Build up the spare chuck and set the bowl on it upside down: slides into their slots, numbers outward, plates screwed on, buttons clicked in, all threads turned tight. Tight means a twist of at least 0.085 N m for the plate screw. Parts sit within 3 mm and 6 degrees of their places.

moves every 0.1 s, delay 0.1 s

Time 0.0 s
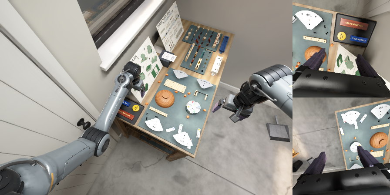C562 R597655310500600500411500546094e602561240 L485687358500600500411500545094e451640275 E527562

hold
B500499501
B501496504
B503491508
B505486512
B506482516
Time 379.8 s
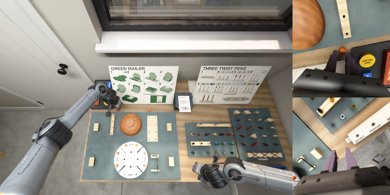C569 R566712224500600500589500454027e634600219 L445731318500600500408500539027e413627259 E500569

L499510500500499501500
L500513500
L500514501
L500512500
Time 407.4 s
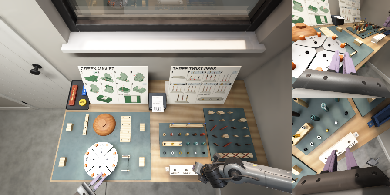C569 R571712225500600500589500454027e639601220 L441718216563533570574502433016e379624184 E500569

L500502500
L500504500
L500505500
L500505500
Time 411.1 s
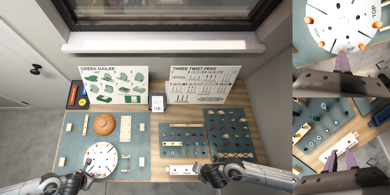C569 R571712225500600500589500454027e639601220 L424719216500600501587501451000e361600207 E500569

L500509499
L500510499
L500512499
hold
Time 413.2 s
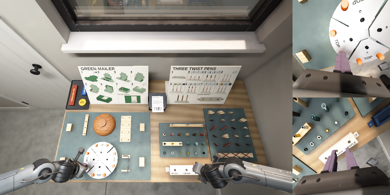C569 R571712225500600500589500454027e639601220 L412720228500600500587500451000e359595210 E500569

L500510500
L500509500
L500508500
L500502500
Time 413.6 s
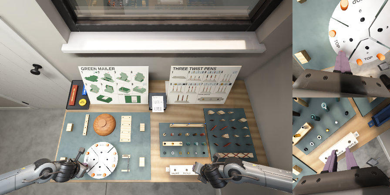C569 R571712225500600500589500454027e639601220 L412720228500600500587500450000e359596210 E500569

L500496503
L500492516
L500491531
L501497538
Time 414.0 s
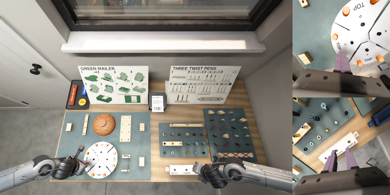C569 R571712225500600500589500454027e639601220 L412717235500600501587500451000e359595212 E500569

L501503535
L500507521
L499510507
L500511499
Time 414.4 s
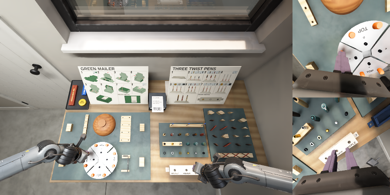C569 R571712225500600500589500454027e639601220 L412720245500600500587500451000e361600215 E500569

L500510499
L500509499
L500508499
L500502498
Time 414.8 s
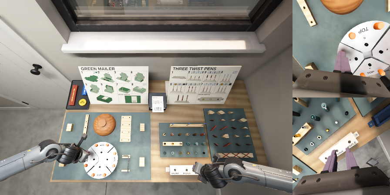C569 R571712225500600500589500454027e639601220 L412720245500600500587500450000e362601215 E500569

L501496500
L511492510
L521491521
L527497526
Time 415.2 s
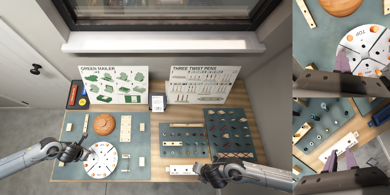C569 R571712225500600500589500454027e639601220 L417717249500600501587500451000e363603218 E500569

L524503524
L515508515
L505510505
L500510499
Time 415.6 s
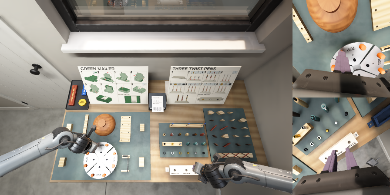C569 R571712225500600500589500454027e639601220 L424719256500600500587500451000e368610223 E500569

L500511499
L500509499
hold
L500504499
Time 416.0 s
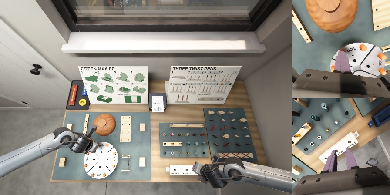C569 R571712225500600500589500454027e639601220 L424720256500600500587500450000e368611223 E500569

L500500499
L500499499
hold
hold
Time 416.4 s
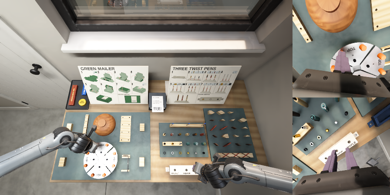C569 R571712225500600500589500454027e639601220 L424720256500600500587500451000e368610223 E500569

hold
L502495500
L508491500
L523493501
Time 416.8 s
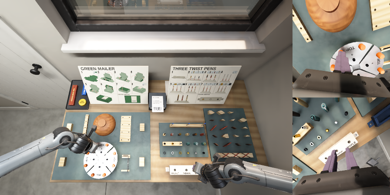C569 R571712225500600500589500454027e639601220 L425718256500600500587500451000e368610223 E500569

L537498501
L537503501
L527506501
L513508501
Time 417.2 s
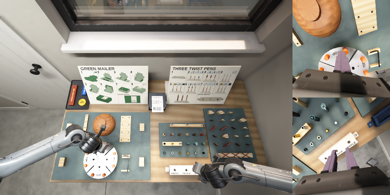C569 R571712225500600500589500454027e639601220 L439719256500600501587500451000e375619228 E500569

L504509500
L500510500
L500512500
L500510500
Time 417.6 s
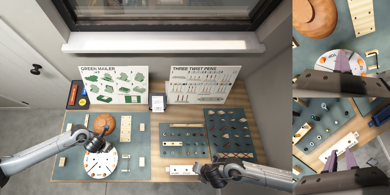C569 R571712225500600500589500454027e639601220 L440720256500600500587500450000e377620228 E500569

L500508500
L500502500
L502496498
L512492489
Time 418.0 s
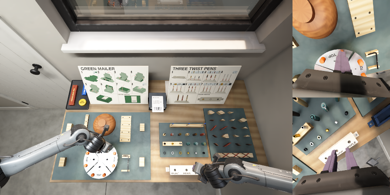C569 R571712225500600500589500454027e639601220 L441720256500600500587500451000e377620228 E500569

L522491478
L528497472
L526503474
L516507485
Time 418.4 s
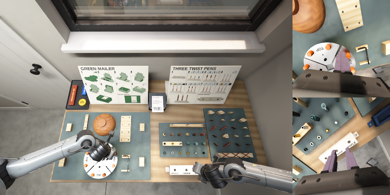C569 R571712225500600500589500454027e639601220 L451718246500600501587500451000e381625227 E500569

L505510495
L499510500
L500512499
L500512499
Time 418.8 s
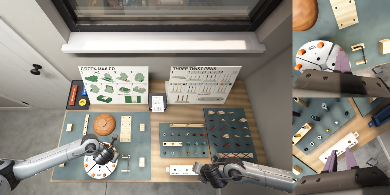C569 R571712225500600500589500454027e639601220 L453720244500600501587501450000e382626226 E500569

L500508499
L500502499
L500496496
L500492484
